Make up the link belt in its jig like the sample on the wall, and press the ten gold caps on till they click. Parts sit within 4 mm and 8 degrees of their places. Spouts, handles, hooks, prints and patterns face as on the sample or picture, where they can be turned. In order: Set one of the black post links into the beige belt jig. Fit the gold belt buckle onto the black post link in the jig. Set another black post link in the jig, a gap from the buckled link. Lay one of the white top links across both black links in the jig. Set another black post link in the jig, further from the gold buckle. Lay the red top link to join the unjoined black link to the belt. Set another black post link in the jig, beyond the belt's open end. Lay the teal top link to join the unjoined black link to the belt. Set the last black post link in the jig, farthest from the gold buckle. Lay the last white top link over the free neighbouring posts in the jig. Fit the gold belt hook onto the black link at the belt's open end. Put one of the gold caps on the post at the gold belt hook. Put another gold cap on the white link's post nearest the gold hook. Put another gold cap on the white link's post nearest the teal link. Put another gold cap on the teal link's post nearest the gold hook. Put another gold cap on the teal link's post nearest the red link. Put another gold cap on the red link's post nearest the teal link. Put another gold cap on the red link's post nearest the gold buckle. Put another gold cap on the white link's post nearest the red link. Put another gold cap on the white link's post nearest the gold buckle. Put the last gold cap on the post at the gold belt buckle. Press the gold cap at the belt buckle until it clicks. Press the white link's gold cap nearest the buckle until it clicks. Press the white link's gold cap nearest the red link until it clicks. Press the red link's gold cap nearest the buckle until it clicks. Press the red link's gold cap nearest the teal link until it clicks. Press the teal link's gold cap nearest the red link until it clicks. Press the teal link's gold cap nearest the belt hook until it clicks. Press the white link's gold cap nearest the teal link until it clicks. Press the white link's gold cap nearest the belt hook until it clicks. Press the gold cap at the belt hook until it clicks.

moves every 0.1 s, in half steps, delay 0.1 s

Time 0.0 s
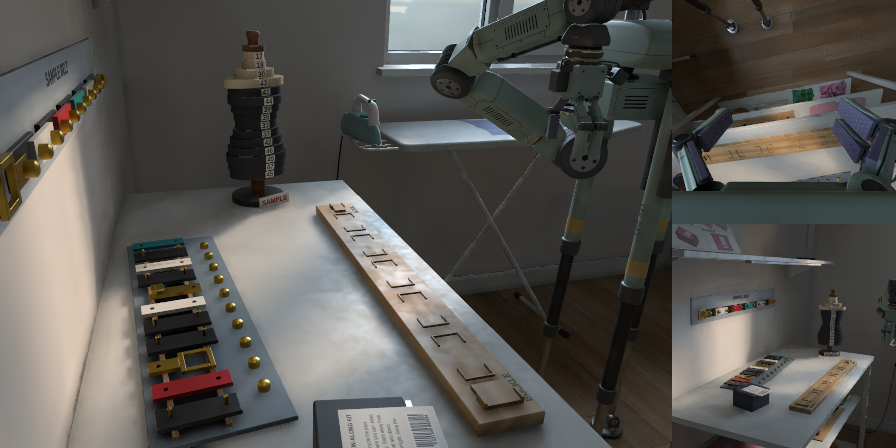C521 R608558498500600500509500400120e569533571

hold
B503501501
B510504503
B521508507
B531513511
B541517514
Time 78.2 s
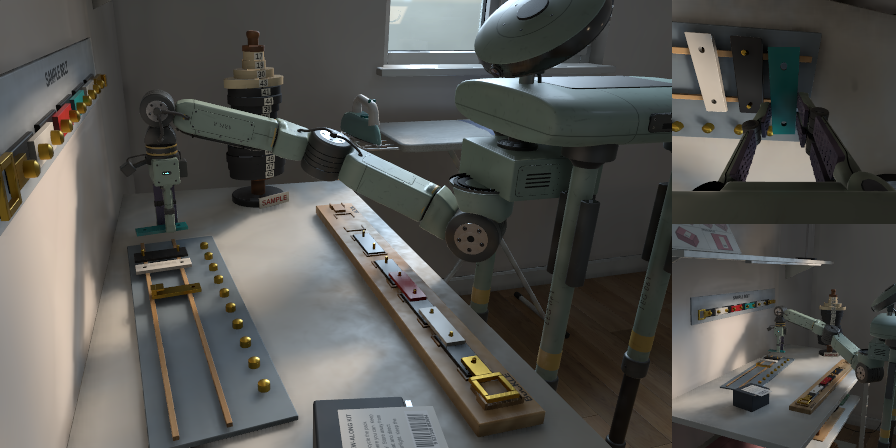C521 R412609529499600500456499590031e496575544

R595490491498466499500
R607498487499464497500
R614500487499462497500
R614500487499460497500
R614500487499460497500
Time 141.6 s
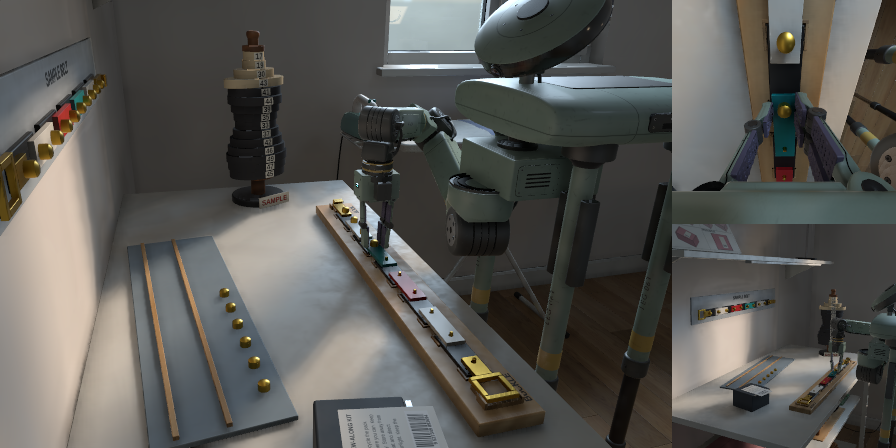C521 R523615521500600500596500528027e563573599

R500494500
R502482501
R497472498500496500500
R490468494500490500500
R473474483500480500500
R456484472500468500500
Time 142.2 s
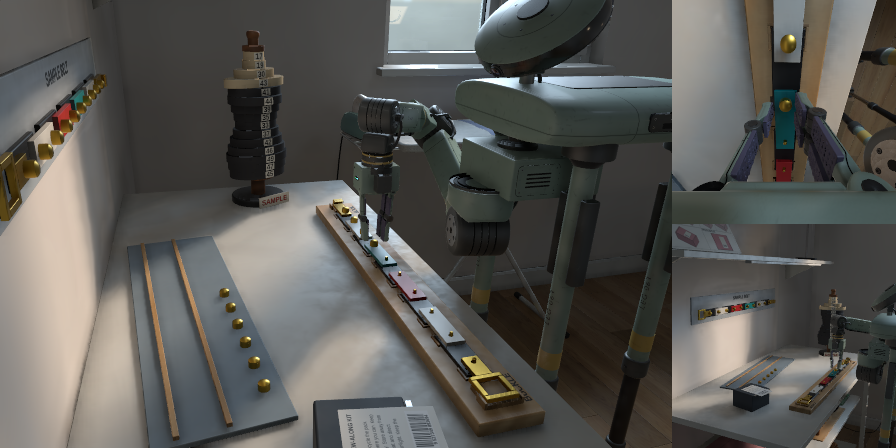C521 R522610521500600500595500531027e562571598

R440492465500462500500
R433496460500460500500
R432500458500460500500
R432502458499460502500e415508466
R429500458499458502500e417512463
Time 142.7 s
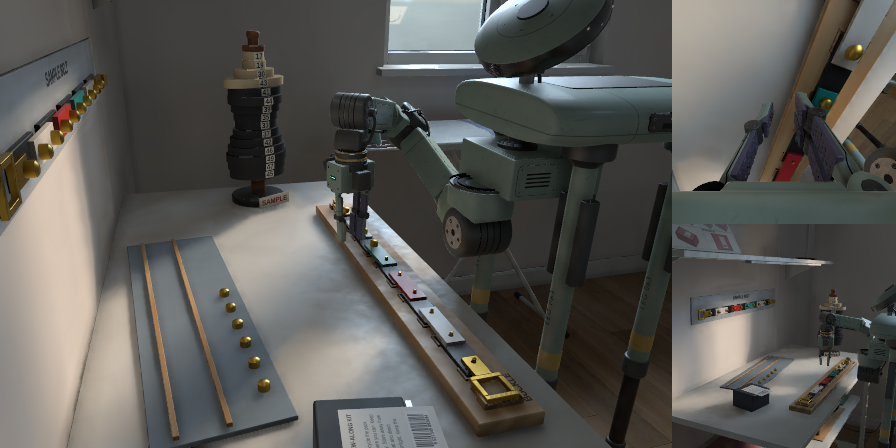C521 R507607512501600500580499559027e543569591

R431500459499460502500e424512460
R431500459499460502500e429512458
R430500457499460502500e433512456
R429502456499458502500e435514453
R429502458501458503500e441512451
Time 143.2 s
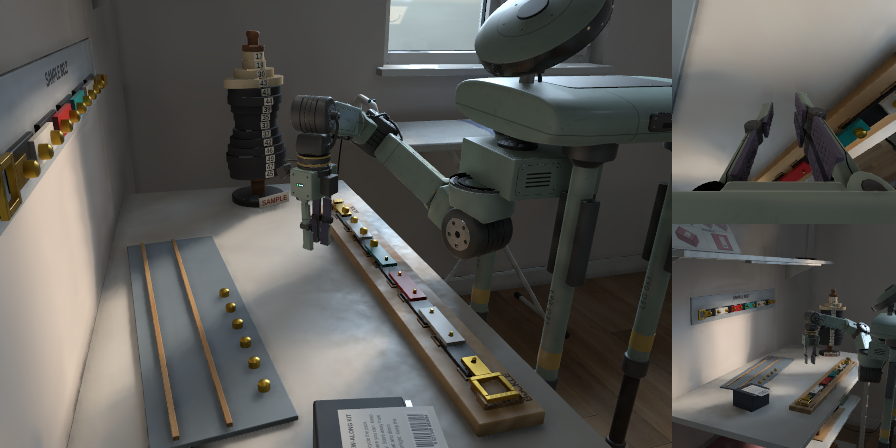C521 R490607501501600500554499584027e523572581

R429500458501460503500e444514451
R431500459499460502500
R431500459499460502500
R429500458499458502500
R430504457499460502500
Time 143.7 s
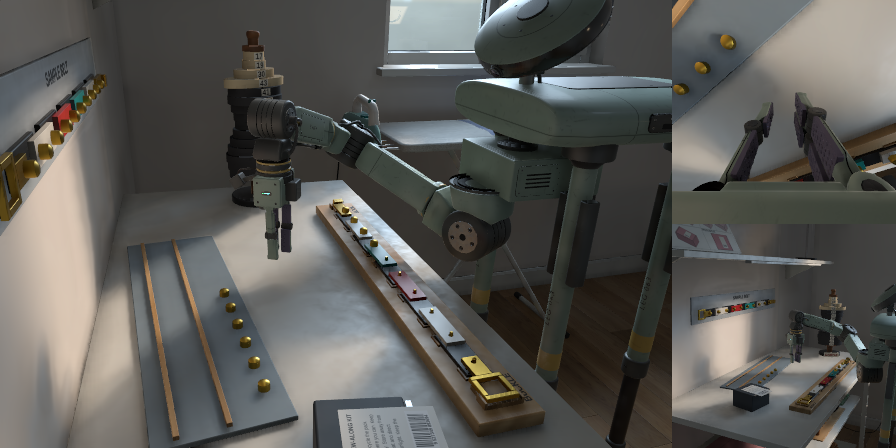C521 R472608490501600500520500598027e508575567

R429512458499460502500e467498447
R431520459499458502500e476492452
R436526463499458502500
R451530472501466503500
R468530483499476502500
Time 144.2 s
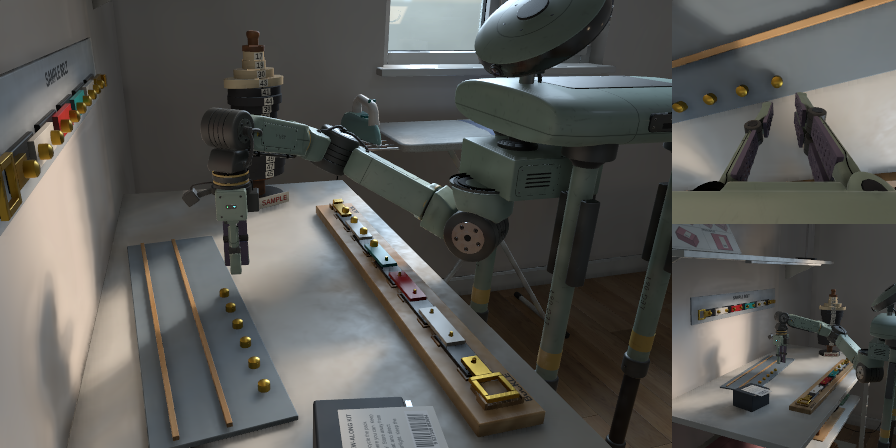C521 R454611479501600500484500599027e499576553

R485520493499488502500
R495510497499496502500
hold
hold
hold
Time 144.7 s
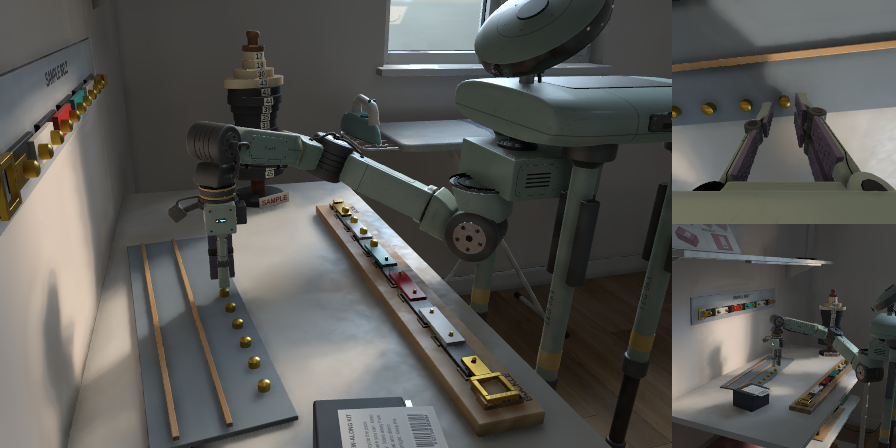C521 R450615477500600500472500596027e497579550

R499516502
R499530502
R499534502
R501524498
R501514498
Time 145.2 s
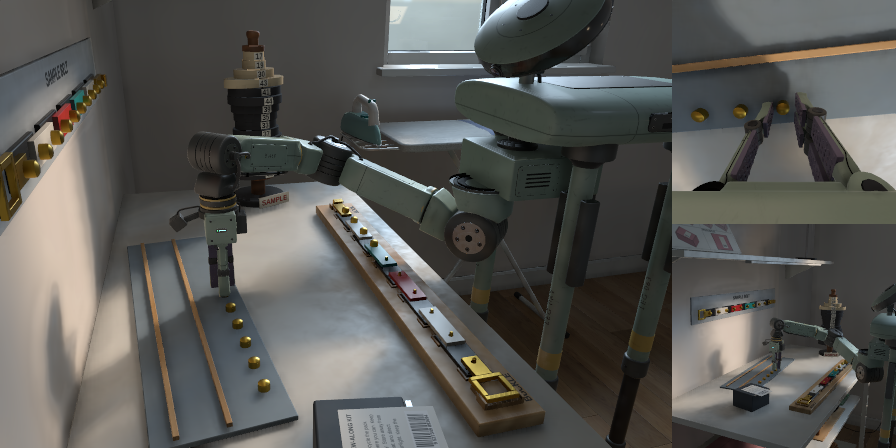C521 R450621477500600500473500596027e497581551

hold
hold
R500500500500500500487
hold
hold
hold
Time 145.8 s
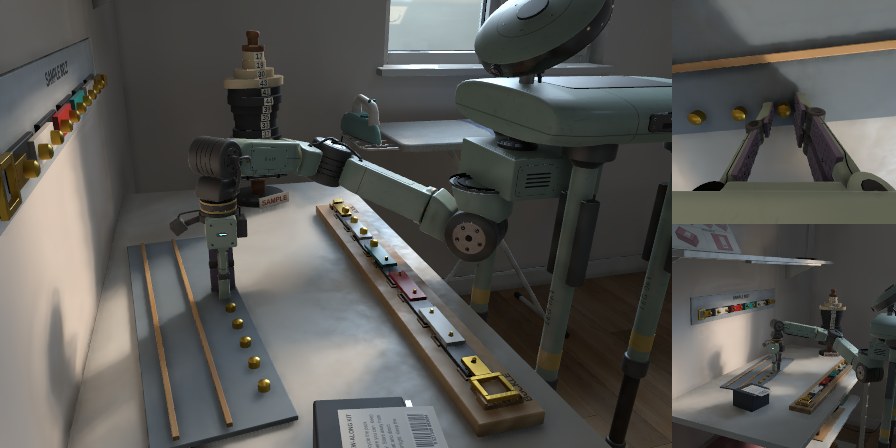C521 R450622477500600500473500596023e497582551

hold
hold
R500478500
R502454501500498500500
R514436504500492500500
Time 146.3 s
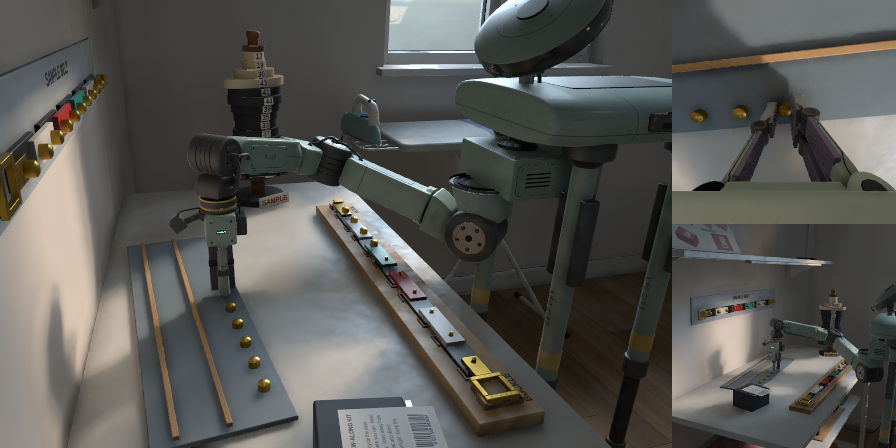C521 R450619477500600500473500596016e497581551

R530438509500486500500
R556454521500476500500
R582472530500468500500
R598490535500466500500
R603498536501466498500e547486565
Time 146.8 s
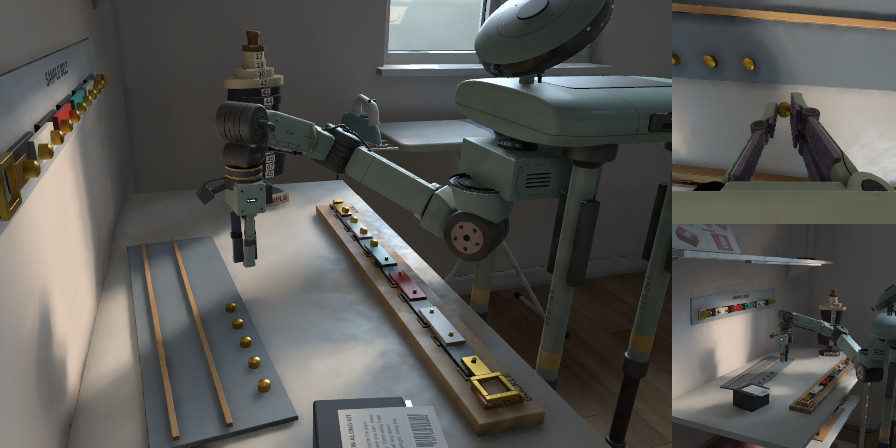C521 R464607482499600500455500589016e501575556

R605500535501466498500e549486561
R607500536501466498500e544498558
R607502536499466497500
R608502539499464497500e549502554
R608500539499464497500e558492550
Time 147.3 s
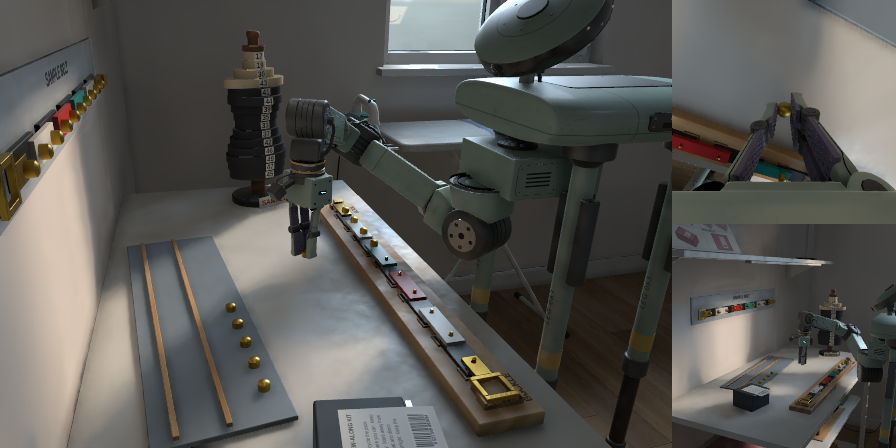C521 R491607491499600500430499571016e513575572

R609500537502466497500e551498546
R605502535502466497500e541510540
R605502535499464497500e557502545
R595506533499466497500e551506539
R584510529499468497500e536516529
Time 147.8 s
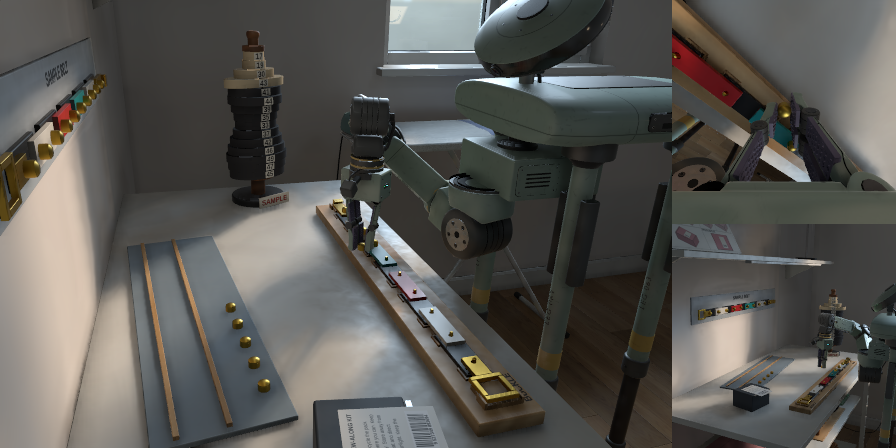C521 R518607501498600500411499546016e527575585

R557514519500476496500e519518519
R530516509500486496500e516506512
R511516502e518494509
R503512502e519490507
R500506500500500500500e512492503
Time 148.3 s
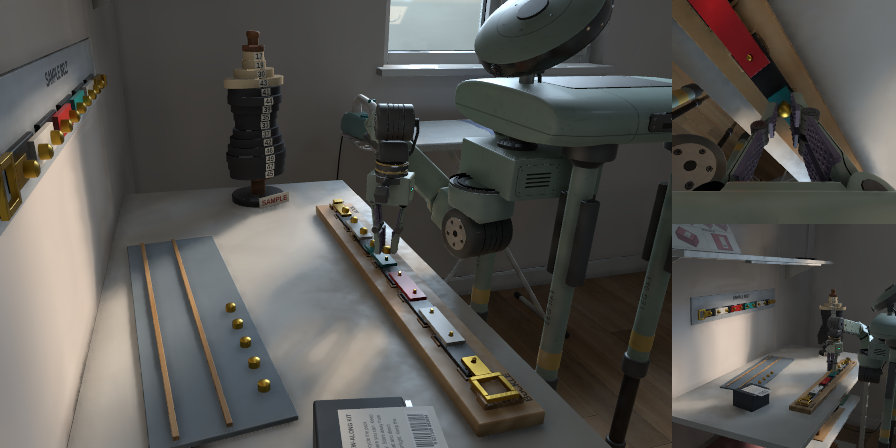C521 R528611504500600500405500532016e534576590

hold
hold
hold
R500504500
R500508500
R500510500
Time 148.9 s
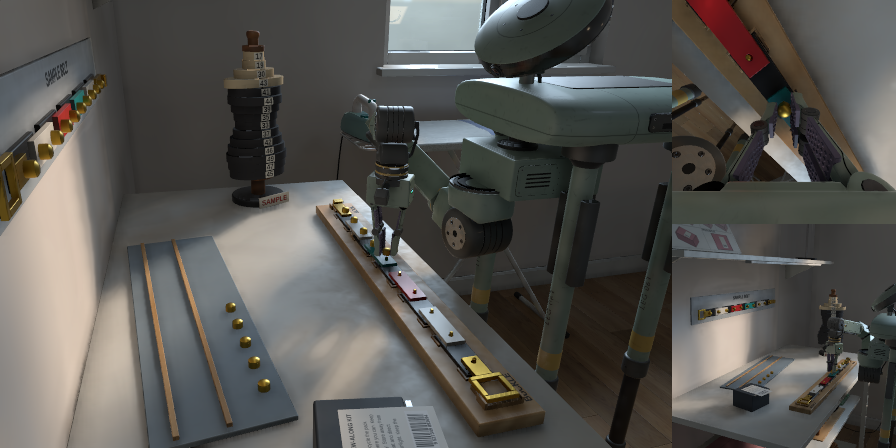C521 R528612504500600500405500532016e535575591

R500512500
R501512498
R500510500
hold
hold
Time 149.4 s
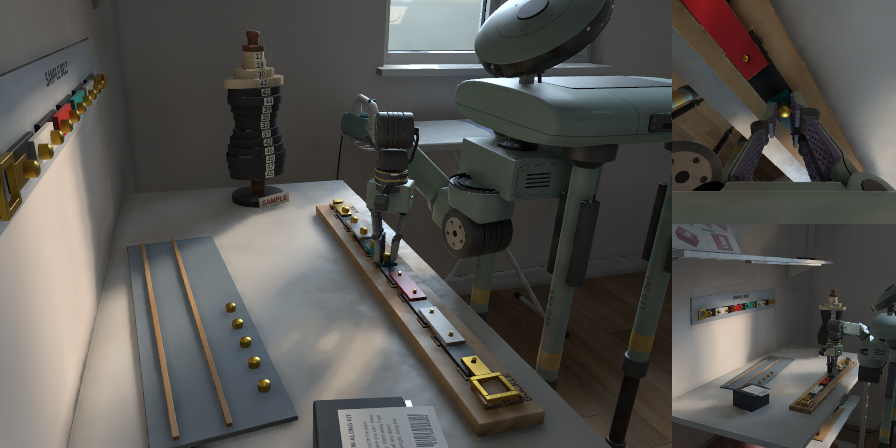C521 R528615504500600500405500532016e535577591

hold
R500500500500500500510
hold
hold
hold
hold
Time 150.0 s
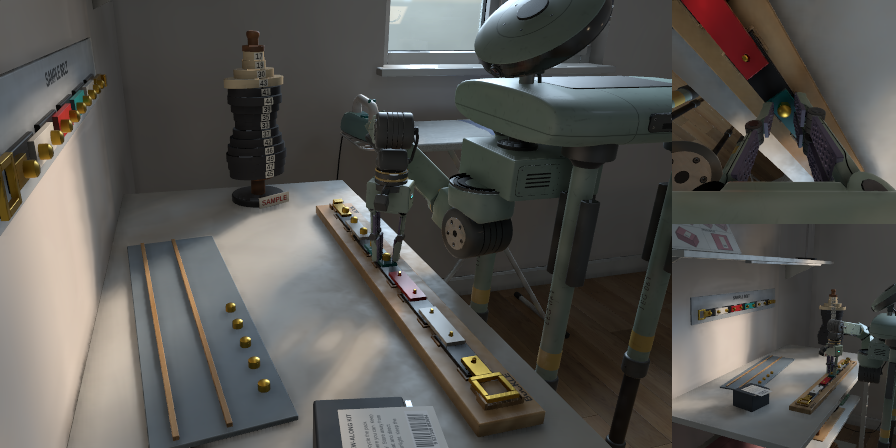C521 R528615504500600500405500532027e535577591

hold
R500494500
R500484500
R495474497
R485470490
R463474479
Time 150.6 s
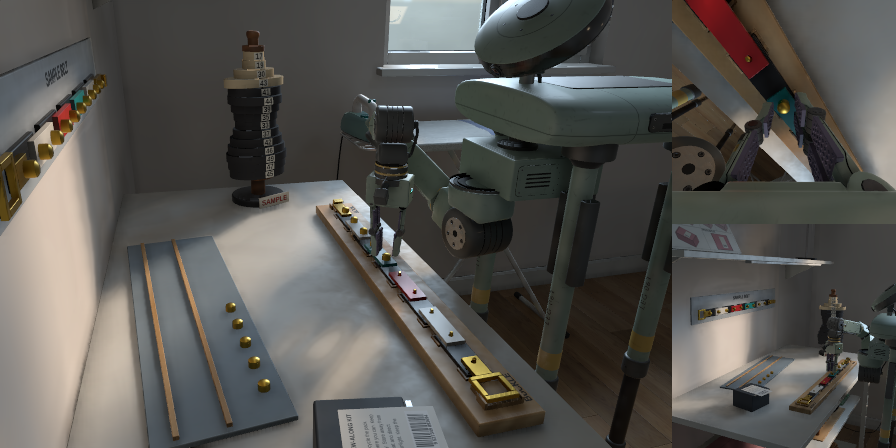C521 R528611504500600500405500532027e535575591

R437482465500498500500
R417492455500496500500
R407498449
R402500446499498502500
R402500446499496502500
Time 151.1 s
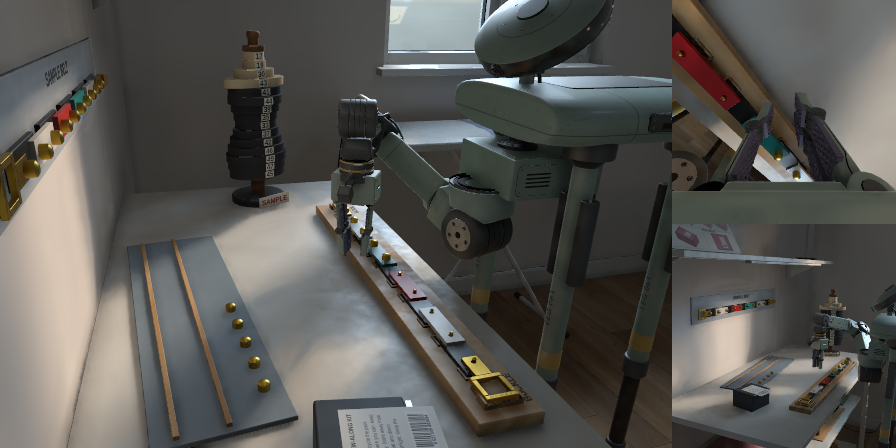C521 R509607493501600500405501530027e524570581

R402500446
R402500446501496503500
R400500445
R401502443
R402506446498498503500
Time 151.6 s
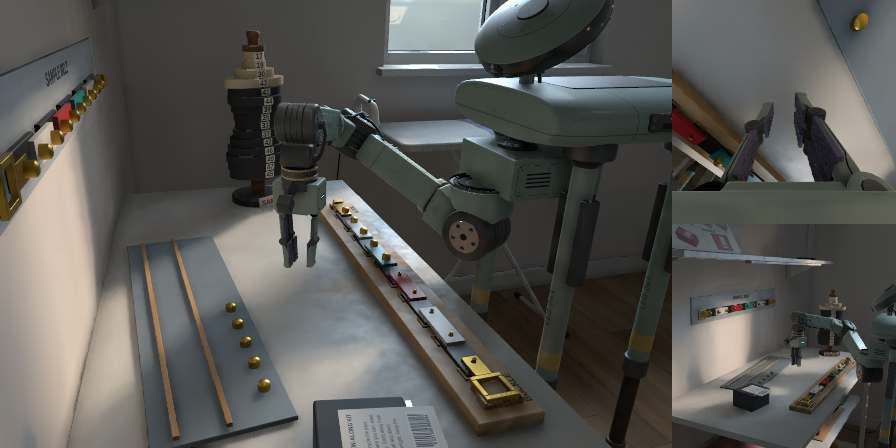C521 R483607479501600501404501528027e510568564

R402510446498496503500
R405518448499496502500
R410528448499496502500
R428534460
R455530477
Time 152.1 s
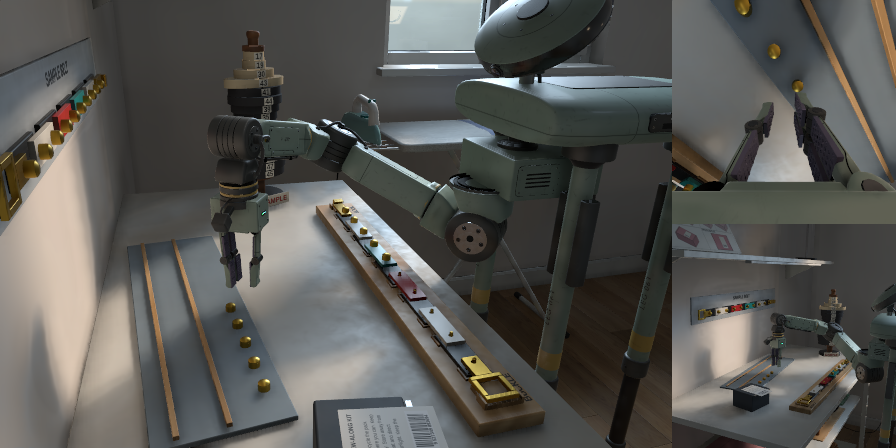C521 R460612466501600500403501525027e499571546

R479522489
hold
hold
hold
R500516500500498500500
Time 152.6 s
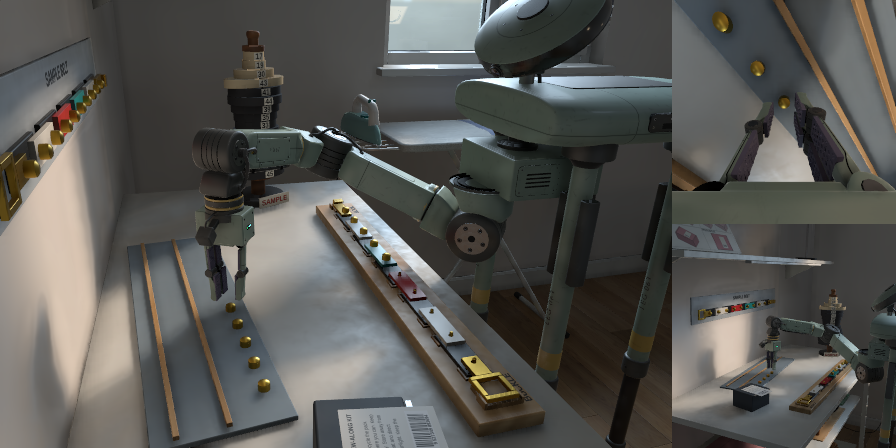C521 R456615463500600500403500525027e496574542

R500530500
R499534502
R500524500
R500514500
hold
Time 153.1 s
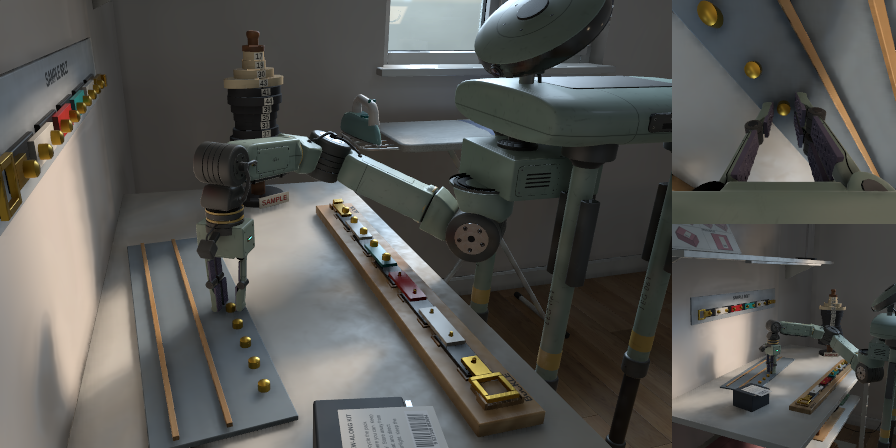C521 R456621463500600500403500524027e495576543

hold
R501500498500500500488
hold
hold
hold
hold
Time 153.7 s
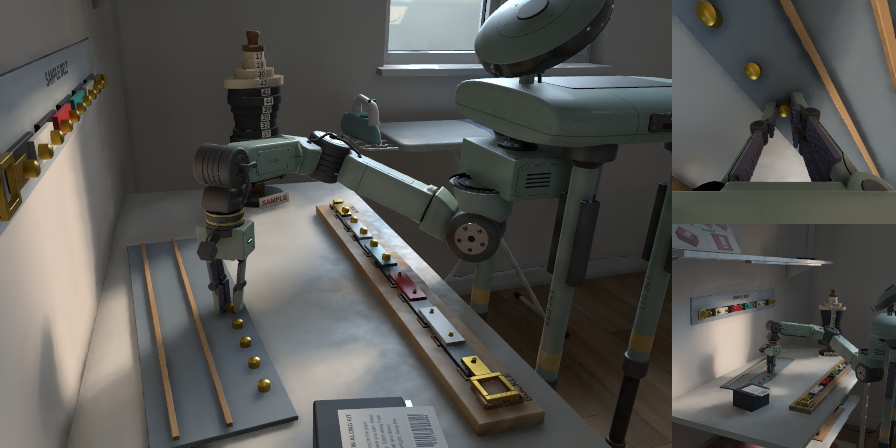C521 R456622463500600500403500524016e495577543

hold
R500478500
R502454501
R511436505500496500500
R528438508500492500500
R558454517500488500500
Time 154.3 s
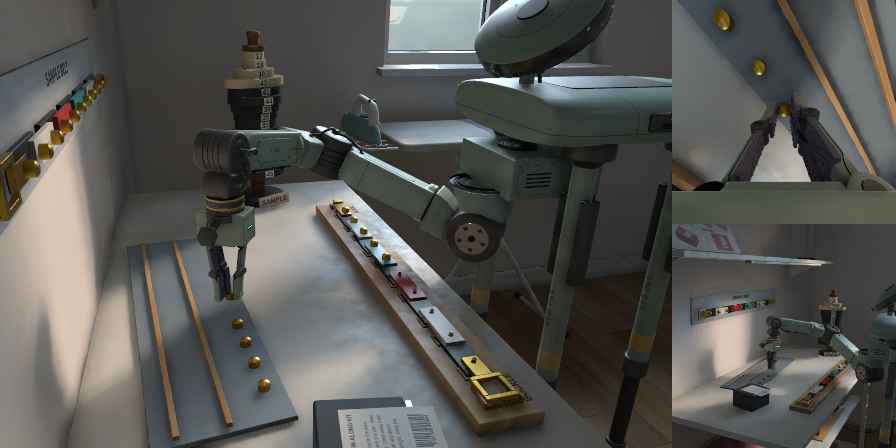C521 R456614464500600500403500523016e496573542

R583474526500484500500
R599490531500480500500
R603496531501480498500
R606500531501482498500
R608502532501482498500
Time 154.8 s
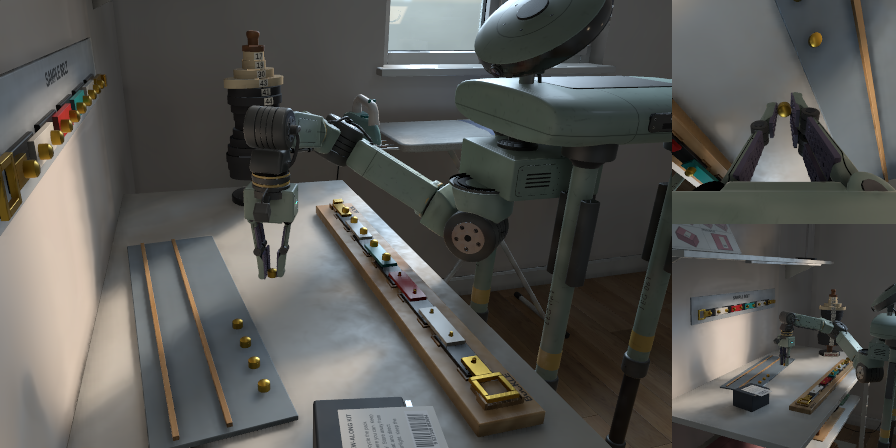C521 R477607470499600499400499509016e503569553

R606502533501482498500
R606500533501480498500
R606500531499480497500
R606502531499482497500
R608502532502482497500
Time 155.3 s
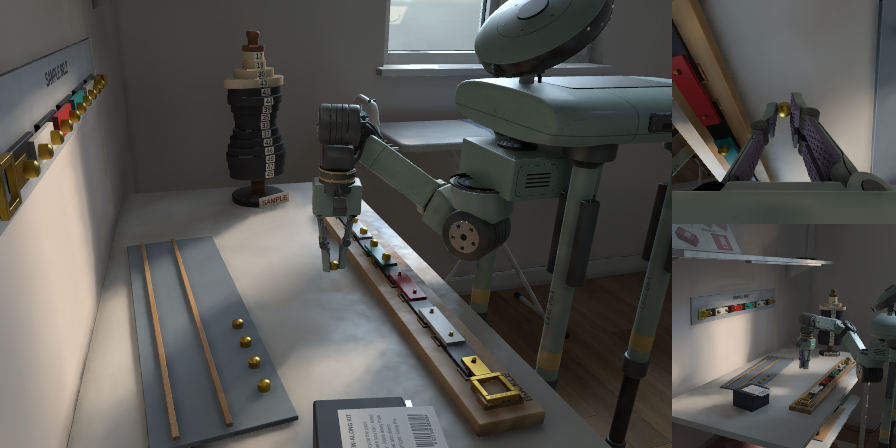C521 R504607478499600500400499492016e510570565

R603502531502482497500
R595506529499480497500
R586510525499482497500
R556514516501488498500
R528516508501492498500
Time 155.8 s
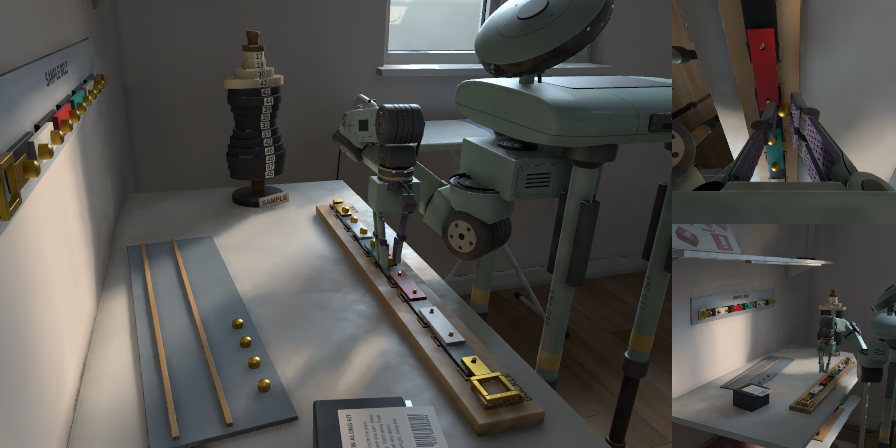C521 R530608486499600499403499475016e514571572

R511514502
R503512499
R500508500499500497500
hold
hold
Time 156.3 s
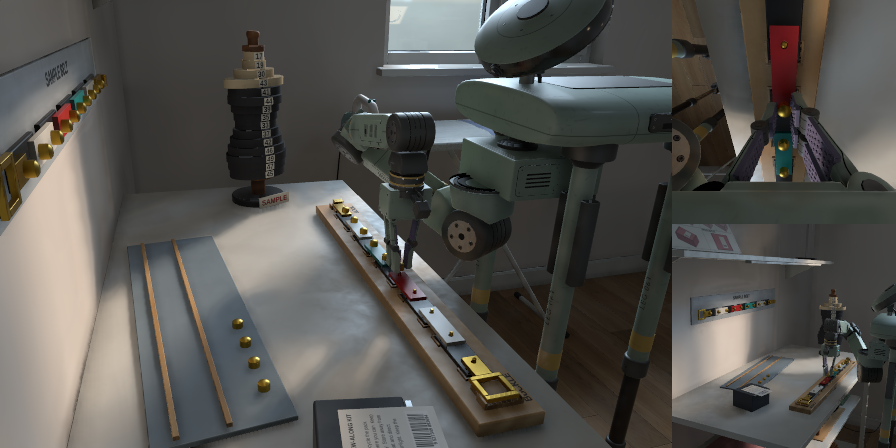C521 R533612487500600500404500472016e514573572

hold
R501502498
R503506499
R503512499
R500514500
R500512500
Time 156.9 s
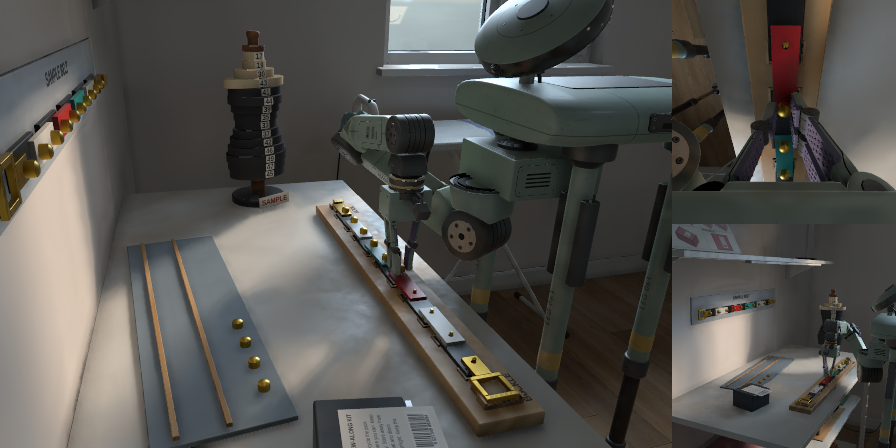C521 R534613487500600500404500472016e514573573

R500508500
hold
hold
R500502500500500500511
hold
